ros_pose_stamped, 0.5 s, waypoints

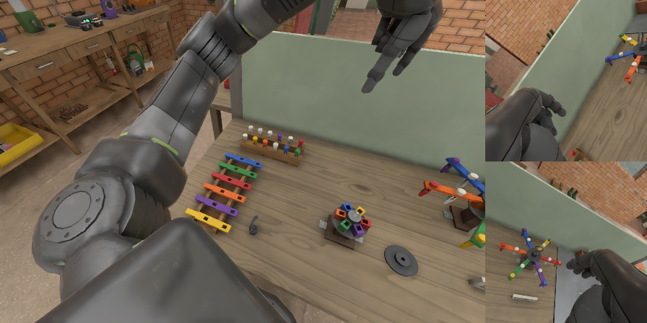R 416 -288 510, 0 0 -100, 100 0 0, 96, tips 15 -12 123, 21 106 124, 4 106 125, -13 107 122, -28 104 102. L 466 117 427, 0 0 -100, -99 15 0, 57, tips 15 4 125, 15 -91 126, 6 -44 75, -10 -40 66, -21 -39 60. Base. Head 45 48. Camera 59 54 589, 45 47 -75, 71 -71 -2
right_pose: {position: {x: 0.4156, y: -0.2876, z: 0.5096}, orientation: {x: 0.707, y: 0.707, z: 0.000, w: 0.000}}
right_gripper: {position: 0.0960}
right_thumb: {thumb_x: 0.0149, thumb_y: -0.0120, thumb_z: 0.1231}
right_index: {index_x: 0.0211, index_y: 0.1056, index_z: 0.1242}
right_middle: {middle_x: 0.0039, middle_y: 0.1063, middle_z: 0.1253}
right_ring: {ring_x: -0.0125, ring_y: 0.1067, ring_z: 0.1216}
right_little: {little_x: -0.0282, little_y: 0.1044, little_z: 0.1022}
left_pose: {position: {x: 0.4665, y: 0.1167, z: 0.4275}, orientation: {x: -0.651, y: 0.759, z: 0.001, w: 0.001}}
left_gripper: {position: 0.0570}
left_thumb: {thumb_x: 0.0153, thumb_y: 0.0045, thumb_z: 0.1249}
left_index: {index_x: 0.0150, index_y: -0.0913, index_z: 0.1257}
left_middle: {middle_x: 0.0064, middle_y: -0.0438, middle_z: 0.0747}
left_ring: {ring_x: -0.0103, ring_y: -0.0401, ring_z: 0.0661}
left_little: {little_x: -0.0214, little_y: -0.0385, little_z: 0.0603}
base: {forward: 0.0000, left: 0.0000, turn_left: 0.000}
head: {pan: 0.786, tilt: 0.839}

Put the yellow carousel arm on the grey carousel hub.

right_pose: {position: {x: 0.4156, y: -0.2859, z: 0.5100}, orientation: {x: 0.707, y: 0.707, z: 0.000, w: 0.001}}
left_pose: {position: {x: 0.3884, y: 0.1787, z: 0.3582}, orientation: {x: -0.390, y: 0.921, z: 0.000, w: 0.001}}
left_gripper: {position: 0.0272}
left_thumb: {thumb_x: 0.0153, thumb_y: -0.0156, thumb_z: 0.1247}
left_index: {index_x: 0.0150, index_y: -0.0692, index_z: 0.1256}
left_middle: {middle_x: 0.0065, middle_y: -0.0438, middle_z: 0.0746}
left_ring: {ring_x: -0.0103, ring_y: -0.0400, ring_z: 0.0669}
left_little: {little_x: -0.0210, little_y: -0.0385, little_z: 0.0601}
head: {pan: 0.784, tilt: 0.838}
